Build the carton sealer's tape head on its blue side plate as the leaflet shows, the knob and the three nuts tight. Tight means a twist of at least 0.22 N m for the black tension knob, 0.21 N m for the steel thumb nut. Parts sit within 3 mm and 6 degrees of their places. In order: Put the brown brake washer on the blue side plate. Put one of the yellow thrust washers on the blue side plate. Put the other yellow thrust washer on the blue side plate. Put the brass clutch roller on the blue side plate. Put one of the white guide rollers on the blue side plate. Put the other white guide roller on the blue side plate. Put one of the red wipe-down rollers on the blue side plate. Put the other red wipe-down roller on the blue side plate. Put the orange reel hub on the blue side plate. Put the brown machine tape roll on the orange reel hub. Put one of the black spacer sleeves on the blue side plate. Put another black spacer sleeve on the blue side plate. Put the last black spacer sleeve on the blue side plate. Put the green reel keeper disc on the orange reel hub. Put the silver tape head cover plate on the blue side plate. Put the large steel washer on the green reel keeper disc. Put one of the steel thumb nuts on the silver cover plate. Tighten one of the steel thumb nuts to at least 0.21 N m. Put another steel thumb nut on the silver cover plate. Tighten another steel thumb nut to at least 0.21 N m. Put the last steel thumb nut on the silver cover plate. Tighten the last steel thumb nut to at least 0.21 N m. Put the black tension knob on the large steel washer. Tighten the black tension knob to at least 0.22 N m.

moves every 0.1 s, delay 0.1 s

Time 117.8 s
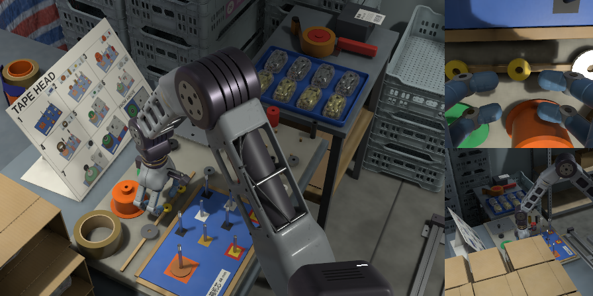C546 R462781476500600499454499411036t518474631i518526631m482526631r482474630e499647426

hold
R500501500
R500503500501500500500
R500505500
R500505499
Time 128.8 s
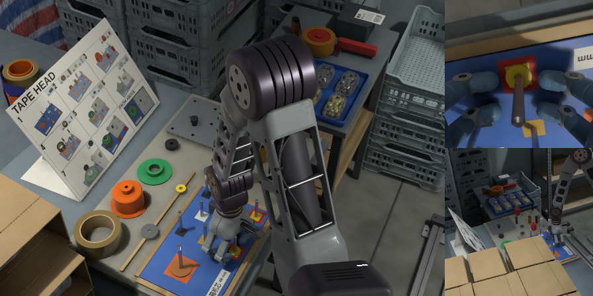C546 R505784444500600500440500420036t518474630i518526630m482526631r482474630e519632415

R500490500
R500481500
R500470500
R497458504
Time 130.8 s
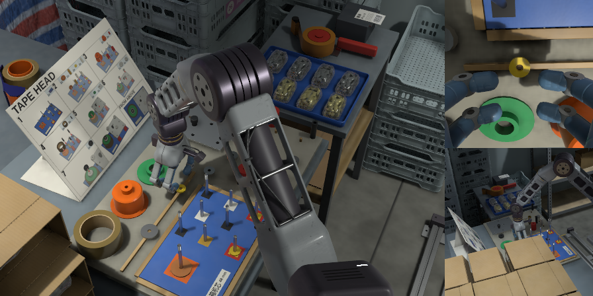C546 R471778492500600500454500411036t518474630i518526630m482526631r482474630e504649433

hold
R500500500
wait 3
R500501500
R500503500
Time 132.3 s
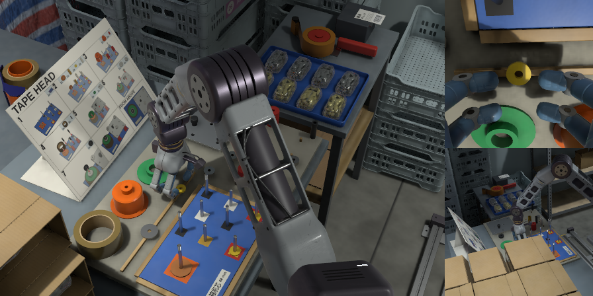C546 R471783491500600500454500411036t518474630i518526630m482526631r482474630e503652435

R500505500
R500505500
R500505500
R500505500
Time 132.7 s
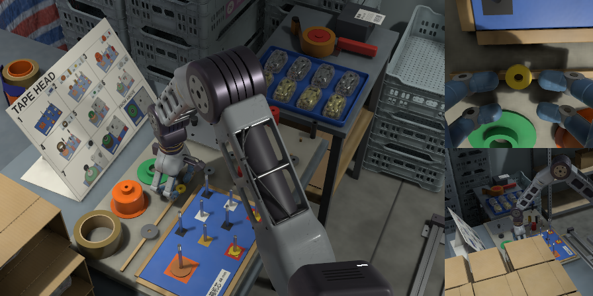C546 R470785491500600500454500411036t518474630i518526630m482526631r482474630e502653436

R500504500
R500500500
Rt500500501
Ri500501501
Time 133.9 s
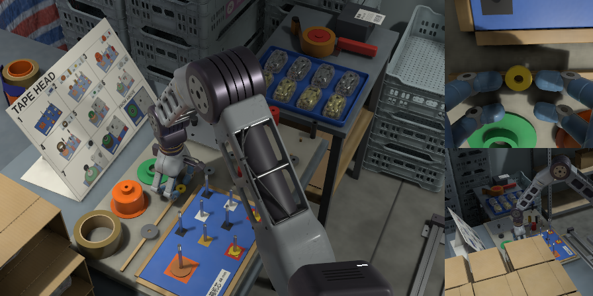C546 R471786491500600500454500411028t518478630i518522630m482522631r482478630e502653436

R500501500t500502500i500496500m500495500
Rt500503500i500496500m500495500r500504500
Rt500503500i500496500m500495500r500504500
Rt500498500i500501500m500495500r500504500
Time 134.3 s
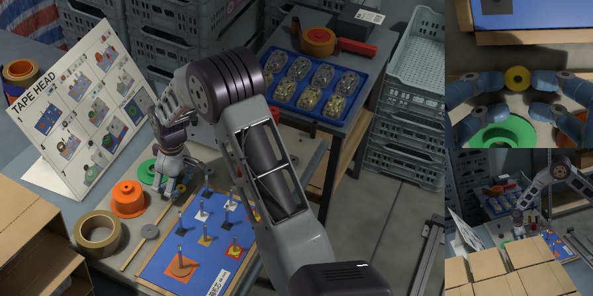C546 R471786491500600500454500411022t518480630i518518630m482516631r482483630e502653436

Ri500501500m500495500r500504500
Rm500495500r500504500
Rm500495500r500504500
Rm500495500r500504501
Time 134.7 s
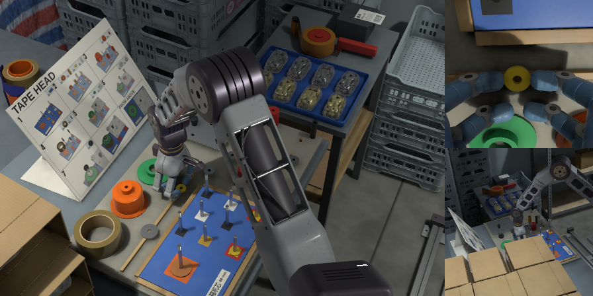C546 R471786491500600500454500411023t518479630i518518630m482511631r482487630e502653436

R500501500m500495500r500505501
Rm500496500r500505500
Rr500505500
Rt500505500i500497500m500497498r500503498
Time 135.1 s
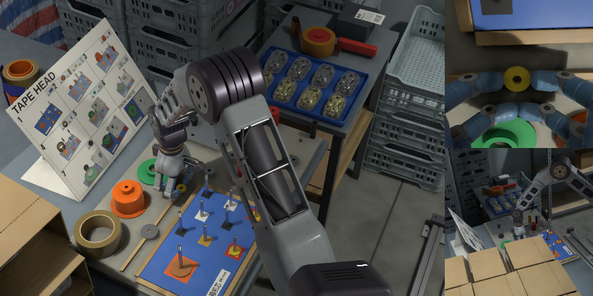C546 R471786491500600500454500411023t518479630i518518630m482506631r482492631e502653436

Rt500507499i500494498m500494496r500505496
Rr500505496
Rt500505499i500494498
Rr500505497
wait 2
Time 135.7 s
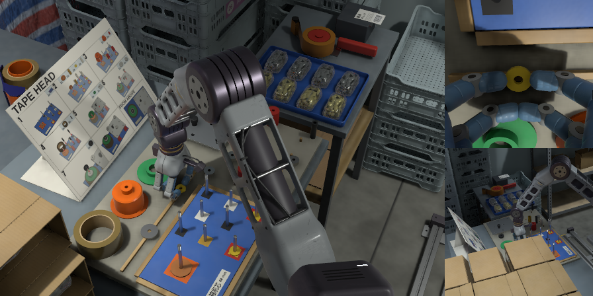C546 R471786491500600500454500411020t518482630i518518630m482505630r482493630e502653436

R500495500
R500488499
R502477499500499501500m500495498r500504498
R505467498500498500500t500503498i500495498m500496498
R514459494500497500500
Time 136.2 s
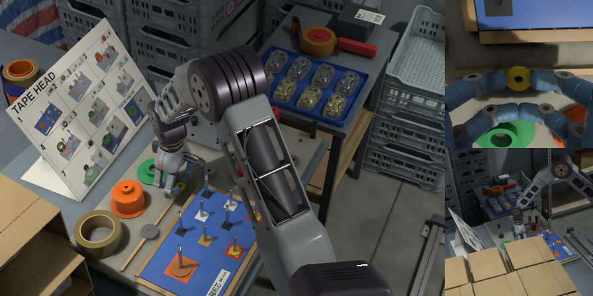C546 R471781491500600500455500411020t518482631i518518630m482505630r482493630e504650434

R524456489500496500500
R535460483500496500500
R542468480500496500500
R547478478499495500500t500504498i500494497m500495497r500505497
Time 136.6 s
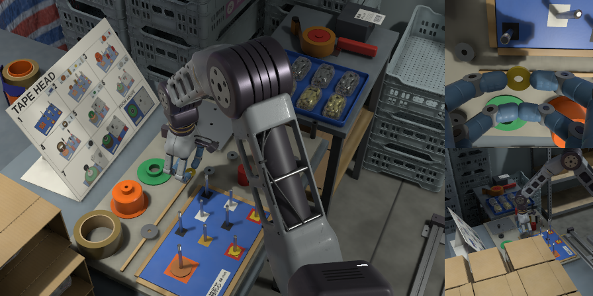C546 R480764487499600500459500409020t518482631i518518630m482505630r482493630e513639423

R551486477499495499500
R552495475500496499500
R551502475500496499500
R545509479500496499500
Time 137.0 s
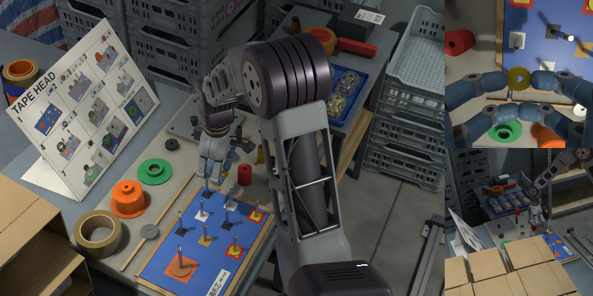C546 R498758479499600500465500406020t518482631i518518630m482505630r482493630e525630413

R537515483500496499500
R525518488
R515517492499498500500
R507514496
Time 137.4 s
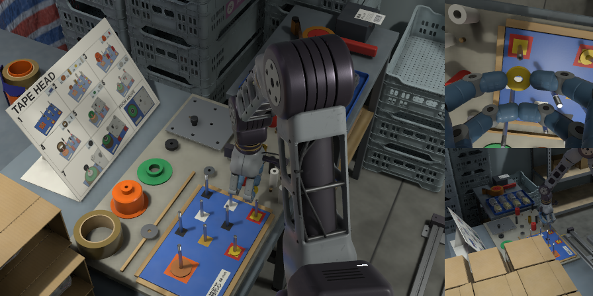C546 R516763470499600500470500405020t518482631i518518630m482505630r482493630e531628410

R503509499500500499500
R500505500
hold
R500500500
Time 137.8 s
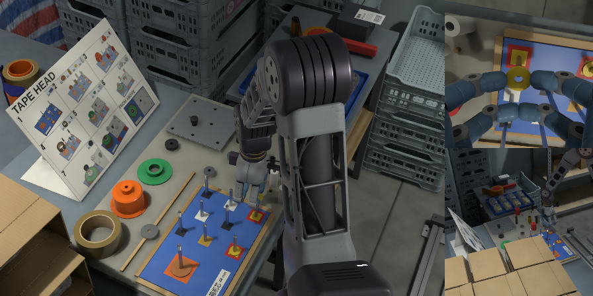C546 R518767469500600500471500404020t518482631i518518630m482505630r482493630e531629413

hold
R500500500
R500502500
R500504500
R500505501
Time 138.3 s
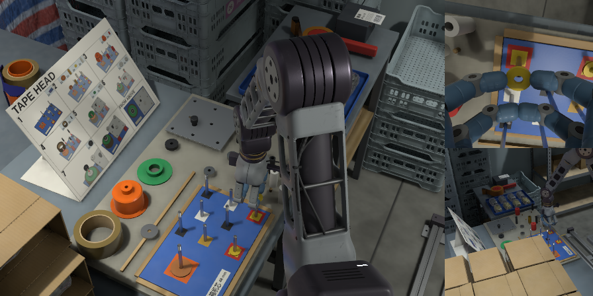C546 R518768469500600500471500404020t518482631i518518630m482505630r482493630e531629413

R500505500
R500504500
R500504500
R500505500
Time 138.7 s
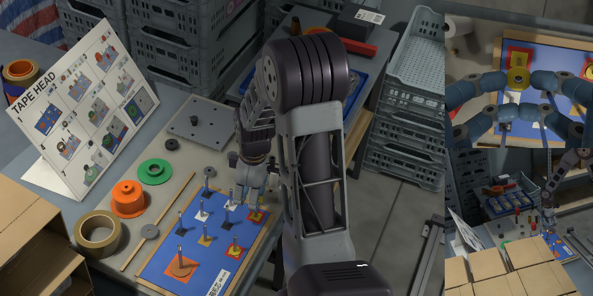C546 R518770469500600500471500404020t518482631i518518630m482505630r482493630e531630415

R500505500
hold
hold
hold
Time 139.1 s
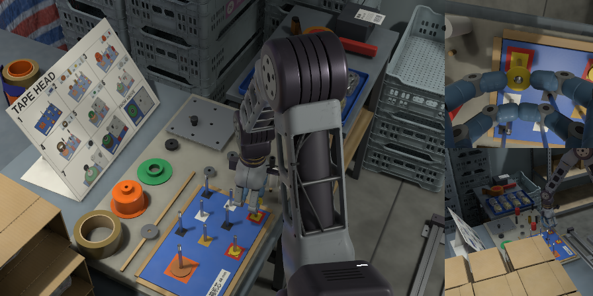C546 R518771469500600500470500404020t518482631i518518630m482505630r482493630e530631416

R500505500
R500510500
R500516500
R500518500
R500520500
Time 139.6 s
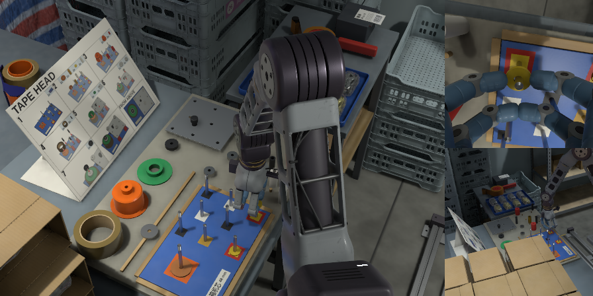C546 R518775469500600500471500404020t518482631i518518630m482505630r482493630e530632419

R500519500
R500515500
R500511500
R500508500
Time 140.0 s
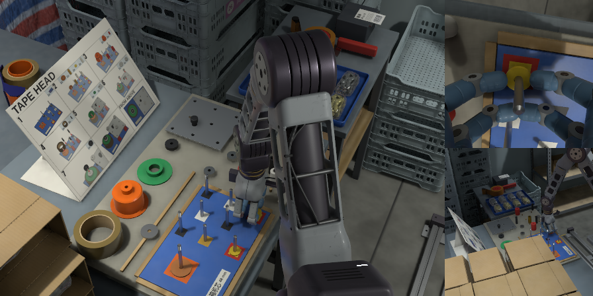C546 R518782469500600500470500404020t518482631i518518630m482505630r482493630e528636425

R500506500
hold
hold
R500500500
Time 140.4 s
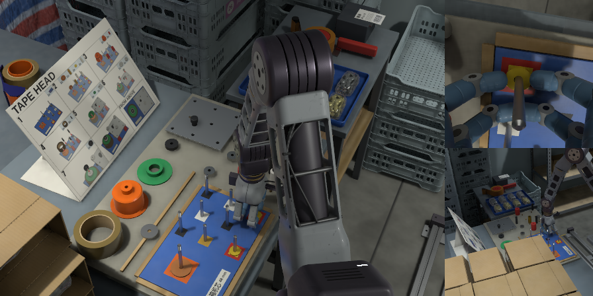C546 R518785469500600500470500404020t518482631i518518630m482505630r482493630e528637427

hold
Rt500503498i500496499m500496498r500504498
Rt500501499i500498499m500499499r500501499
Rt500499500i500501500m500501500r500499500
R500499500
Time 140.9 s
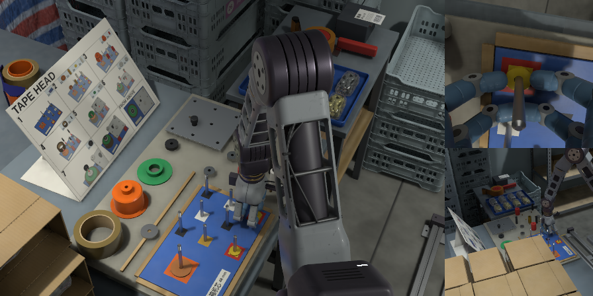C546 R518785469500600500470500404020t518482630i518518630m482505630r482492631e528637427

Rt500498500i500502500m500501500r500499500
Rt500497500i500504500m500505500r500495500
Rt500495500i500507500m500512500r500488500
Rt500493500i500509500m500517500r500486500
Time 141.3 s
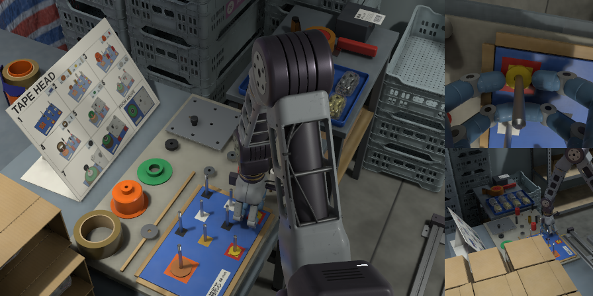C546 R518784469500600500471500404025t518480630i518521630m482508630r482490631e528637427

Rt500495500r500488500
Rt500498500i500503500
Rt500501500r500497500
Ri500498500
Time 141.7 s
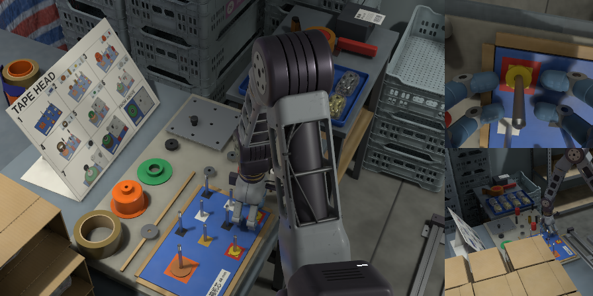C546 R518784469500600500471500404037t518475630i518528630m482524630r482476631e528637427

Ri500497500
Ri500497500
Ri500497500
R500499500
hold
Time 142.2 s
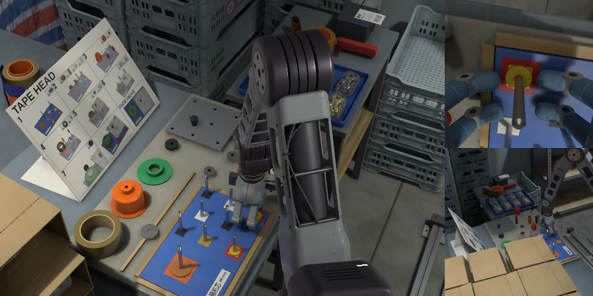C546 R518784469500600500471500404033t518476630i518525630m482524631r482476631e528637427

R500499500
R500499500
R500495500
R500489500
R500477500
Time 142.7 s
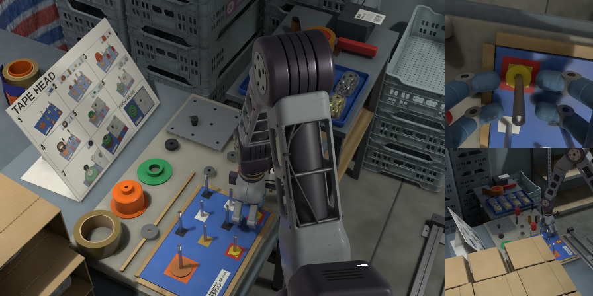C546 R518784469500600500471500404032t518476630i518524630m482524631r482476631e528637426

R500468500
R500468500
R500475500
R500486500
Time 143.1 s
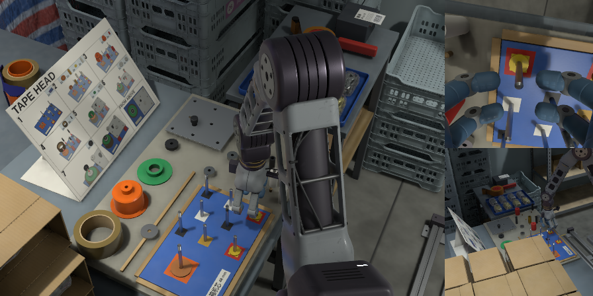C546 R518772469500600500470500404032t518476630i518524630m482524631r482476631e530631417

R500494500
hold
hold
hold
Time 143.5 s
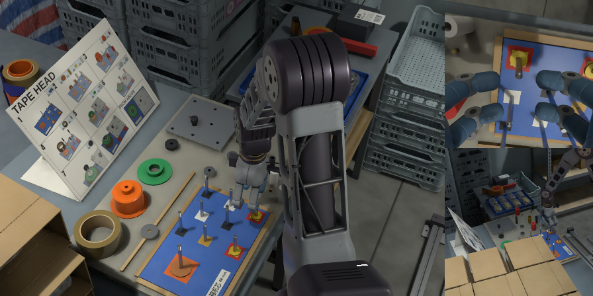C546 R518769469500600500470500404032t518476630i518524630m482524631r482476631e531630414

Rt500495506i500506506m500506506r500494506
Rt500480515i500521515m500521515r500479515
Rt500465516i500539516m500539516r500461516
Rt500459510i500543510m500542510r500458510
Rt500471502r500471502
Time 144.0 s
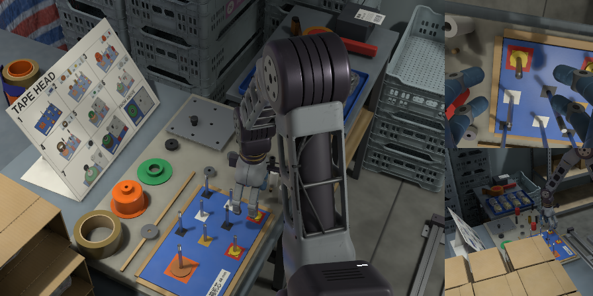C546 R518769469500600500470500404070t518457645i518543644m482544645r482456645e531630414

Rt500484499m500514499r500486499
Rt500494499i500504499
hold
Rt500504500i500499500m500499500r500501500
R500499501500499500500t500508500i500495500m500495500r500505500
R500497501t500511500i500492500m500492500r500508500
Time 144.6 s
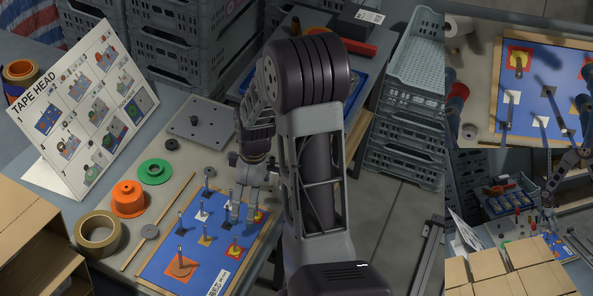C546 R518769469500600500471500404126t518427647i518574647m482573647r482427647e531630414

R501494504t500510500i500490500m500490500r500510500
R501492507t500508499i500489499m500490499r500510499
R501492511500501501500t500506499i500489499m500490499r500510499
R501492514t500504500i500489500m500490500r500510500
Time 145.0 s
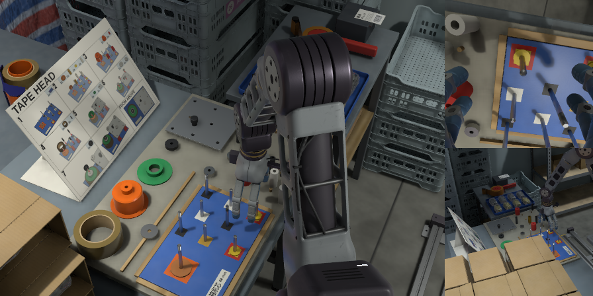C546 R518766470500600500471500404106t518440647i518562647m482562647r482438647e531629413

R502493516500501500500t500505500i500490500m500489500r500510500
R502495517t500506500i500489500m500489500r500511500
R502496517500501500500t500507500i500489500m500488500r500511500
R502497518t500508500i500488500m500489500r500511500
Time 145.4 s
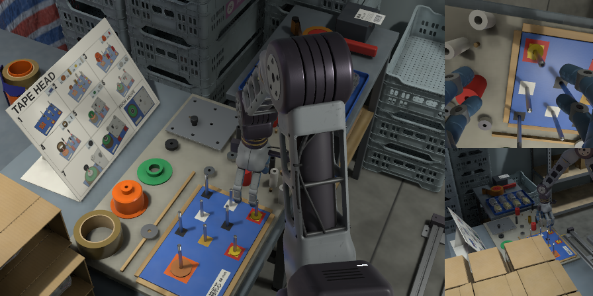C546 R519764476500600500470500405087t518446646i518549647m482549647r482450647e532630415

R502497518500501500500t500508500i500488500m500488500r500511500
R502498518t500508500i500488500m500488500r500512500
R502498517500501500500t500508500i500488500m500488500r500512500
R502498517501501500500t500508500i500489500m500489500r500512500
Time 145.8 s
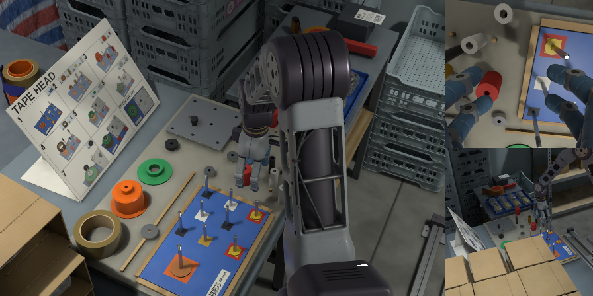C546 R519763484499600499469499405063t518456646i518536647m482536647r482463647e532632419

R502499518t500510500i500495500m500495500r500505500
R502499518500501500500t500510500i500496500m500495500r500505500
R502499518t500511500i500498500r500503500
R502499518500501500500t500502500i500494499m500494499r500506499
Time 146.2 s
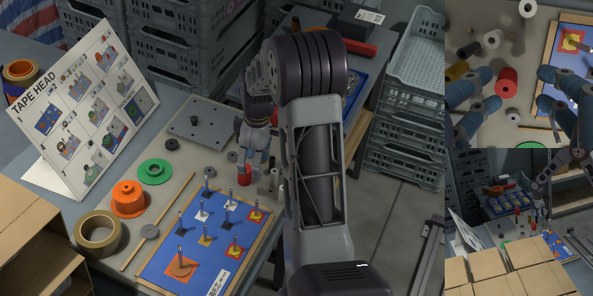C546 R520762491499600500468500405043t518467647i518527647m482527647r482472647e532634423

R502500518500501500500t500504499i500490498m500490498r500511498
R502500518t500502500i500499500m500501500r500501500
R501501517500501500500t500502500i500501500m500501500r500501500
R501501517t500502501i500505501m500505501r500495501
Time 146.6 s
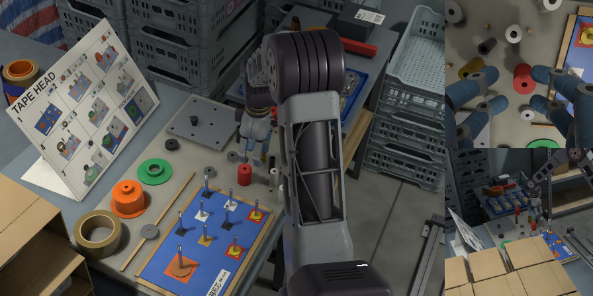C546 R521762499499600500467499406030t518473646i518519645m482519646r482481646e532637428

R502501518501501500500
R502501518501501500500
R502502518500501500500t500501500
R502503517500501500500
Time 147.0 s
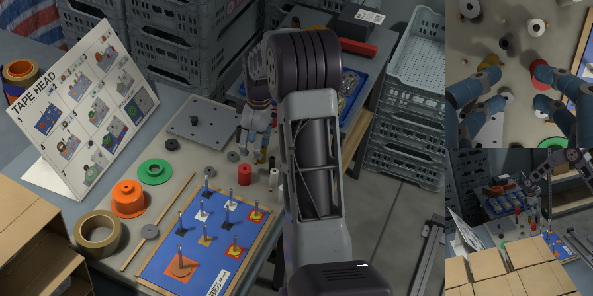C546 R522762506499600500465500406033t518475647i518524646m482524646r482476647e533640432

R502503517500501500500
R502504517500501500500
R502504516
R501505513500501500500
